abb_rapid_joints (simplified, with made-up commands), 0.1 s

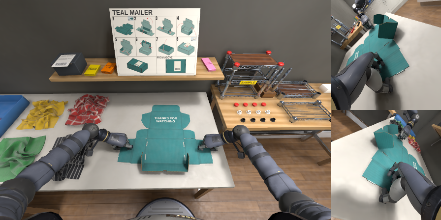R joints 12 31 -19 76 77 -76 -91, 433 -235 -2, 1 10 -99, 1 99 10, 25, tips 16 19 106, 16 74 107, 6 43 74, -10 40 66, -21 39 59. L joints 21 41 -40 73 93 -65 -91, 439 237 -2, 0 -10 -100, 1 100 -10, 25, tips 16 -19 106, 17 -75 108, 6 -43 74, -9 -40 66, -22 -39 59. Torso joints 829. Base. Head 0 50. Camera 124 0 736, 64 0 -77, 0 -100 0
T_ROB_R: MoveAbsJ [11.6,31.2,-18.8,75.8,77.2,-76.1,-91.0], v10, fine, tool0;
T_ROB_R: g_MoveTo 24.9;
T_ROB_R: Set_thumb [15.7,19.0,106.1];
T_ROB_R: Set_index [16.3,74.5,107.4];
T_ROB_R: Set_middle [6.4,43.2,74.0];
T_ROB_R: Set_ring [-9.6,39.7,66.4];
T_ROB_R: Set_little [-21.3,39.3,59.2];
T_ROB_L: MoveAbsJ [20.7,40.8,-40.1,73.4,92.8,-65.3,-91.3], v10, fine, tool0;
T_ROB_L: g_MoveTo 24.7;
T_ROB_L: Set_thumb [16.0,-19.1,106.1];
T_ROB_L: Set_index [16.6,-74.5,107.6];
T_ROB_L: Set_middle [6.4,-43.2,74.1];
T_ROB_L: Set_ring [-9.5,-40.1,66.3];
T_ROB_L: Set_little [-21.5,-38.8,59.2];
Set_torso [828.9];
Set_base [0.0,0.0,0.0];
Set_head [0.0,50.4];

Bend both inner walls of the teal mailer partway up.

T_ROB_R: MoveAbsJ [11.5,31.1,-19.1,77.2,77.1,-76.4,-89.1], v60, fine, tool0;
T_ROB_R: g_MoveTo 24.2;
T_ROB_R: Set_thumb [16.0,19.4,106.1];
T_ROB_R: Set_index [16.2,74.5,107.4];
T_ROB_R: Set_middle [6.4,43.2,73.8];
T_ROB_R: Set_ring [-9.6,39.7,66.5];
T_ROB_R: Set_little [-20.9,39.3,58.8];
T_ROB_L: MoveAbsJ [20.6,40.5,-40.4,74.6,92.3,-64.9,-89.8], v80, fine, tool0;
T_ROB_L: g_MoveTo 24.1;
T_ROB_L: Set_thumb [16.3,-19.5,106.1];
T_ROB_L: Set_index [16.2,-73.9,107.5];
T_ROB_L: Set_middle [6.4,-43.2,74.2];
T_ROB_L: Set_ring [-9.5,-40.1,66.4];
T_ROB_L: Set_little [-21.3,-38.9,58.7];
Set_head [-0.1,50.3];
